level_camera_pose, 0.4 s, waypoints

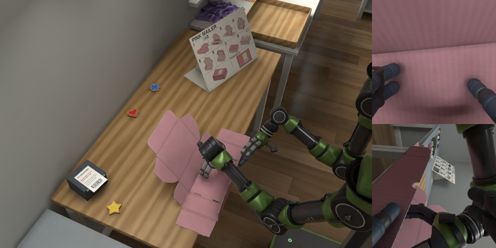R 243 1266 944, -67 13 -73, 3 -98 -20, 80, tips 0 -50 145, 12 48 147, -12 48 147. L 111 1356 961, -12 99 7, 56 1 83, 80, tips 0 49 146, 12 -48 147, -12 -48 146. Base. Camera 2156, 0 75 67, 100 0 0
R561817486433513427503402480080t500500500i500500500m500500500 L528839490488599507556501583080t500500500i500500500m500500500 B500500500

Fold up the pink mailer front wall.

R548822489432533435497410457081t500501500i500501500m500501500 L528841490489599508556500583080t500501500m500501502 B500499500
